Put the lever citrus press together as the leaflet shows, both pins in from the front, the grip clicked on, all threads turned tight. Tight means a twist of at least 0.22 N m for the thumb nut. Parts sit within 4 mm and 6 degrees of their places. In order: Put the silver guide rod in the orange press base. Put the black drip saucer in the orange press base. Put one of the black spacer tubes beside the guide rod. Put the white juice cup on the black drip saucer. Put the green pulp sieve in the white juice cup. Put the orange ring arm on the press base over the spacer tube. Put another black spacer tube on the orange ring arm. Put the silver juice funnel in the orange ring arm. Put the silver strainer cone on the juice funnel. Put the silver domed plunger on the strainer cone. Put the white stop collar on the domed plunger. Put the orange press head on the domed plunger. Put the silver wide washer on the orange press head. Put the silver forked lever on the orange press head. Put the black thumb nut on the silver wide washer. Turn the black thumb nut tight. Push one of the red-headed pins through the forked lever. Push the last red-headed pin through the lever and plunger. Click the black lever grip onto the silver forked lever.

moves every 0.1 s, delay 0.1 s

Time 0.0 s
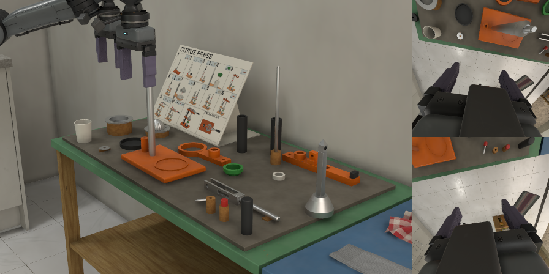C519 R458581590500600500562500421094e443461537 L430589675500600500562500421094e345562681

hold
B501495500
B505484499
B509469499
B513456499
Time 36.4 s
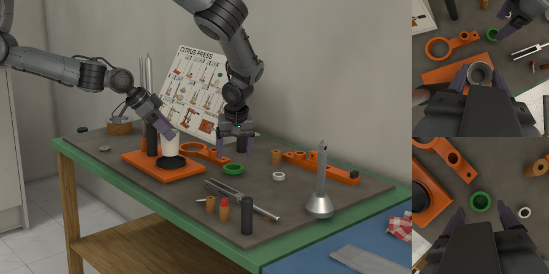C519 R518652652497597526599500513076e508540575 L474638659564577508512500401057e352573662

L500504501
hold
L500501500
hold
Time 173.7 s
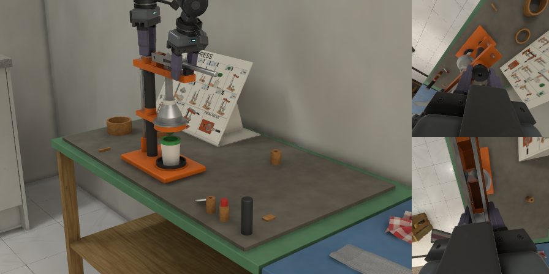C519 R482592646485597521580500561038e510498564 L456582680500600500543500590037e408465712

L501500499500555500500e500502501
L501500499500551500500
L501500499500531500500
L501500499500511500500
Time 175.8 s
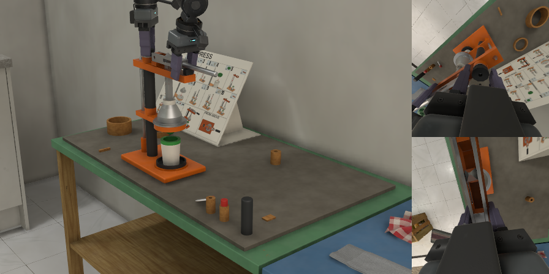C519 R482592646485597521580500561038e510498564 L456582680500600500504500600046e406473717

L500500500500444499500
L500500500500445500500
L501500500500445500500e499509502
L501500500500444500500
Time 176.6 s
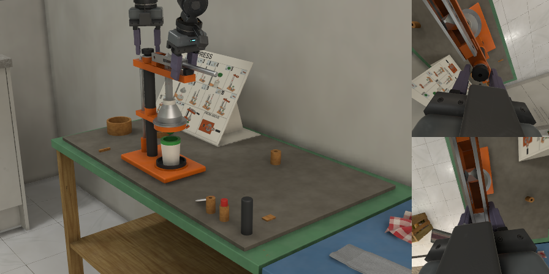C519 R482592646485597521580500561038e510498564 L456582680500600501401500490046e403483721

L500501500500444500500e503496497
L501499500500445500500
L500499501500444500500e500500500
L500500501500444500500e500500500
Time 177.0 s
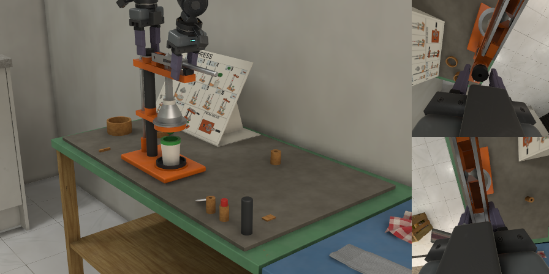C519 R482592646485597521580500561038e510498564 L456582680500600501452500412046e404483721

L501500500500445499500e500497500
L500501500500448500500e501498499
L500500500500468500500
L500500500500489500500
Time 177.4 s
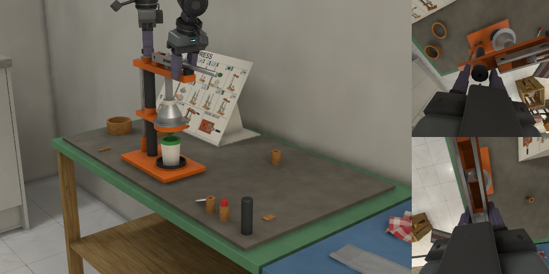C519 R482592646485597521580500561038e510498565 L456582680500600501518501402046e404483720

hold
hold
L500500500500501500460
L500500500500500500460
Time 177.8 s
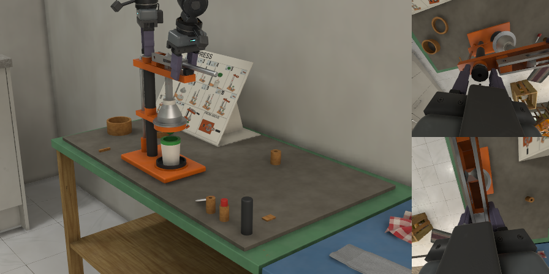C519 R482592646485597521580500561038e510498565 L456582680500600501522501402046e404483721

L501499500500500500460
hold
L500500501500500500460
hold
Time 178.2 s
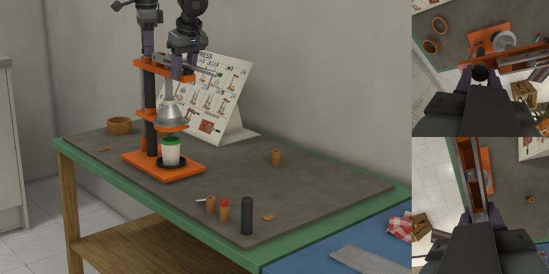C519 R482592646485597521580500561038e510498565 L456582680499600501521501402037e404483721

L500500500500504500500
L501500500500524500500
L501500500500546500500e502489497
L501500500500555500500
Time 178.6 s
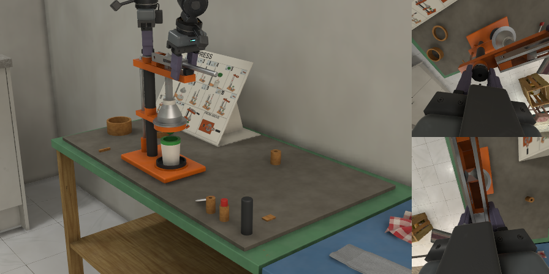C519 R482592646485597521580500561038e510498565 L456582680500600501496501400037e404482720

L501500500500557500500e503485495
L501500500500557500500
L501500500500557500500
L501500500500557501500e504486493
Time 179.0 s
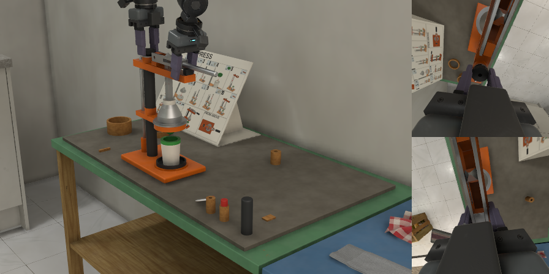C519 R482592646485597521580500561038e510498565 L456582680500600501421501439037e405476718

L501500500500557501500
L501500500500557501500e505486491
L501500500500557501500
L501500500500557500500e505484489
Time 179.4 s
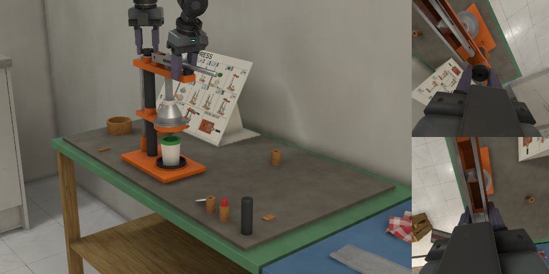C519 R482592646485597521580500560038e510498564 L456582680501600501402500522037e407470715

L501500500500557500500e504490492
L501500500500557501500e502497497
L501500500500557501500e501500499
L501500500500557500500e501500499
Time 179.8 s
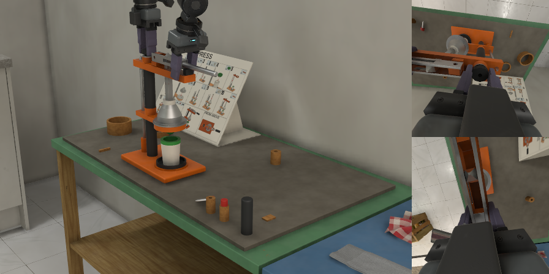C519 R482592646485597521580500560038e510498565 L456582680500600500454500589037e408466713

L501500500500557500500e501502500
L501500500500557500500
L501500500500558500500e501500499
L501500500500558500500e500501500
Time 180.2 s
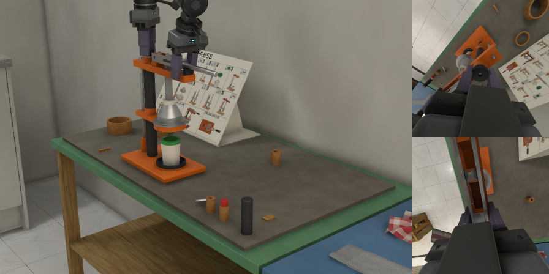C519 R482592646485597520580500560038e510498565 L456582680500600500538500592037e408465712

L501500500500554500500e500503501
L501500500500534500500
hold
hold
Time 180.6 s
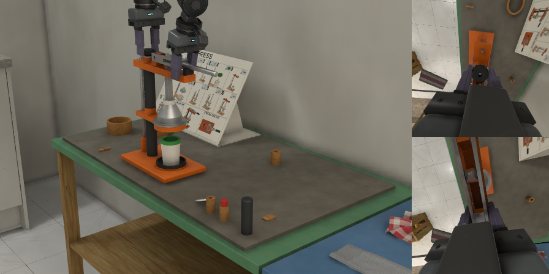C519 R482592646485597520580500560038e510498565 L456582680500600500585500553037e408466713

hold
hold
L501500499500501500510
L501500499500501500509
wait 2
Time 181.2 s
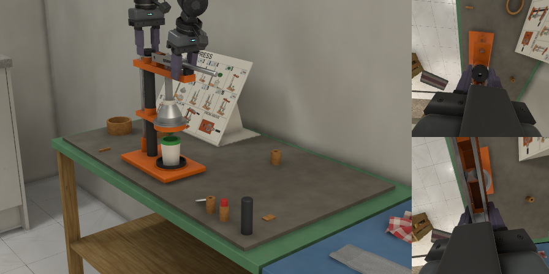C519 R482592646485597520580500560038e510498565 L456582680499600501585500552044e408466712

L500500501500499500500
L500500501500482499500
L500500500500462499500
L500500500500452500500
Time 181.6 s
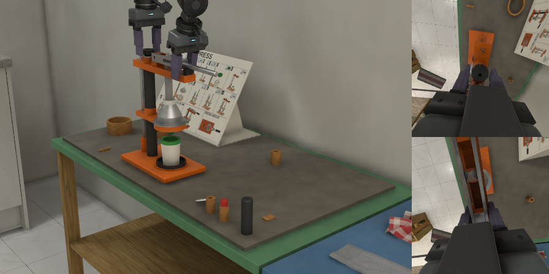C519 R482592646485597520580500561038e510498565 L456582680500600500579500561046e408467713

L501500500500449500500
L500500500500449500500
L500500500500449500500
L501500500500449500500e497512506
